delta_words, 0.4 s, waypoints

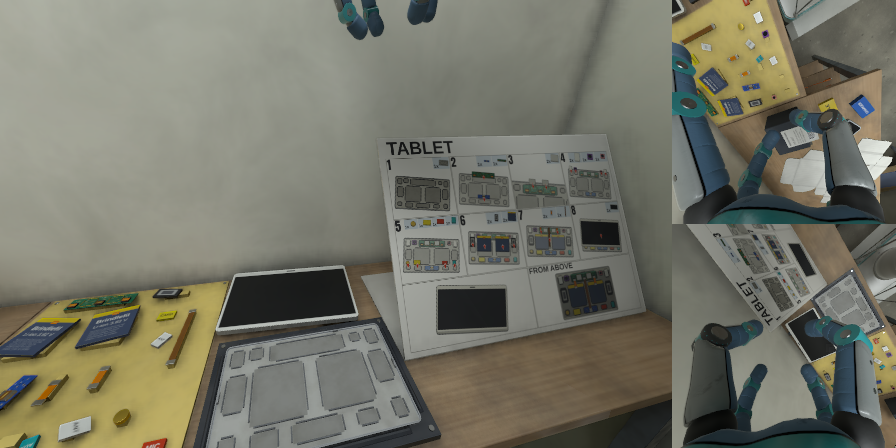R 57 -89 310, 21 96 18, -92 26 -29, 60, tips 0 -37 123, 36 0 123, 0 36 123, -36 0 123. L -343 41 81, 0 100 -1, 58 -1 -81, 20, tips 0 17 123, 96 0 108, 0 -16 123, -96 0 108. Base. Head -18 23. Camera 293, 0 40 92, 100 0 0

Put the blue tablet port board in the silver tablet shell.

R left 1 close 1t500500500i500500500m500500500r500500500 L left 1 tipaway 1 open 1t500499499i499500501m500500500r501500501 B499502474
